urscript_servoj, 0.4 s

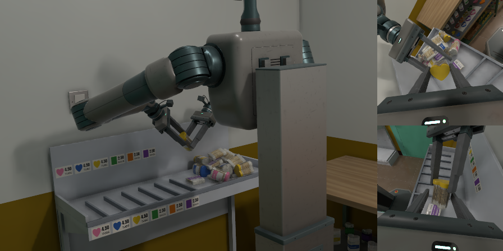R joints 71 47 -91 102 -72 43 -52, 579 -93 184, 0 71 -70, 100 0 0, 72. L joints 66 29 -81 101 -93 50 -71, 579 -70 215, 0 -70 -71, -71 51 -50, 61. Torso joints 921. Base. Camera -991 999 630, 80 -56 -19, -58 -81 -5
servoj([1.2324, 0.8206, -1.5962, 1.7743, -1.2487, 0.7514, -0.9068]) # right
rq_move(112) # right
servoj([1.1576, 0.5024, -1.4052, 1.7626, -1.6221, 0.8756, -1.2438]) # left
rq_move(134) # left
set_torso([0.921])
set_base([0.000, 0.000, 0.0000])

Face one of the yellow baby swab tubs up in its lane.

servoj([1.3299, 0.8610, -1.6377, 1.8256, -1.3304, 0.8505, -0.7809]) # right
servoj([1.1644, 0.5153, -1.4129, 1.7848, -1.6499, 0.8840, -1.1647]) # left
rq_move(137) # left
